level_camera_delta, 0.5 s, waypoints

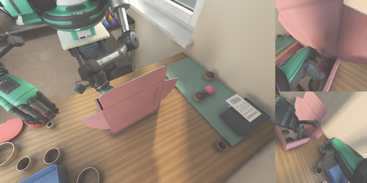R -285 347 184, 11 99 -7, 86 -13 -49, 40, tips 15 19 124, 21 74 126, 4 74 125, -13 75 122, -28 77 109. L -90 484 221, -7 91 -41, -99 -1 14, 36, tips 14 -12 124, 15 -82 125, 6 -43 74, -10 -40 66, -21 -39 59. Base. Camera 1397, 0 81 59, 100 0 0

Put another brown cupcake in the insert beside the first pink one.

R500500500t500500500i500499499m500500500r500500500l500500500 L561461549516505495499t500500500i500500500m500500500r500500500l500500500 B500500500
